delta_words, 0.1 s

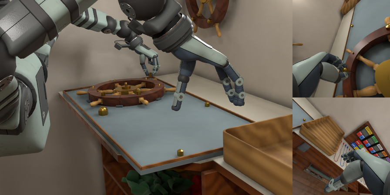R 85 197 660, 0 100 1, 98 0 20, 81, tips 13 -10 103, 18 89 104, 3 90 105, -11 90 102. L -7 352 1611, 3 100 0, -95 3 31, 9, tips 12 -28 104, 20 -50 105, 5 -48 105, -8 -36 47. Base. Camera 438, -2 27 96, 100 7 0

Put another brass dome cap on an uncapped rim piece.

R right 0 L left 13 down 1 away 47 tipaway 0 close 9t500492497i499504499m499505497r500501501 B500500500
